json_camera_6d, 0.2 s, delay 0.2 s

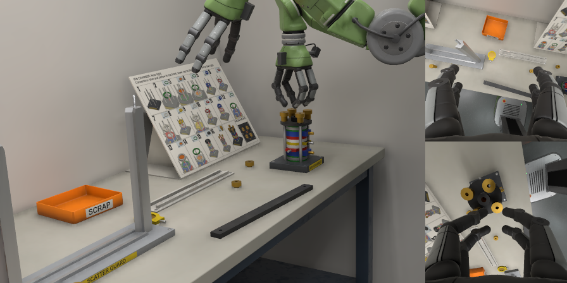R 213 -101 1632, 5 97 24, 63 16 -76, 24, tips 18 -21 144, 18 19 143, -18 18 143, -18 -18 143. L -14 -167 1247, -38 83 40, 40 -24 88, 126, tips 18 74 147, 18 -74 147, -18 -74 147, -18 74 147. Base. Camera 478, -5 -97 -23
{"right": {"position": [0.213, -0.101, 1.632], "rotation": [0.778, -0.191, 0.598, 0.626, 0.155, -0.764], "gripper": 0.024, "thumb": [0.018, -0.021, 0.144], "index": [0.018, 0.019, 0.143], "middle": [-0.018, 0.018, 0.143], "ring": [-0.018, -0.018, 0.143]}, "left": {"position": [-0.014, -0.167, 1.247], "rotation": [-0.830, -0.501, 0.244, 0.403, -0.238, 0.884], "gripper": 0.126, "thumb": [0.018, 0.074, 0.147], "index": [0.018, -0.074, 0.147], "middle": [-0.018, -0.074, 0.147], "ring": [-0.018, 0.074, 0.147]}, "base": [0.000, 0.000, 0.000]}

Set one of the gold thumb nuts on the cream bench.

{"right": {"position": [0.211, -0.089, 1.632], "rotation": [0.802, -0.181, 0.570, 0.596, 0.166, -0.786], "gripper": 0.033, "thumb": [0.018, -0.025, 0.147], "index": [0.018, 0.025, 0.147], "middle": [-0.018, 0.025, 0.147], "ring": [-0.018, -0.025, 0.147]}, "left": {"position": [-0.015, -0.167, 1.248], "rotation": [-0.830, -0.501, 0.244, 0.404, -0.238, 0.883], "gripper": 0.126, "thumb": [0.018, 0.074, 0.147], "index": [0.018, -0.074, 0.147], "middle": [-0.018, -0.074, 0.147], "ring": [-0.018, 0.074, 0.147]}, "base": [0.000, 0.000, 0.000]}
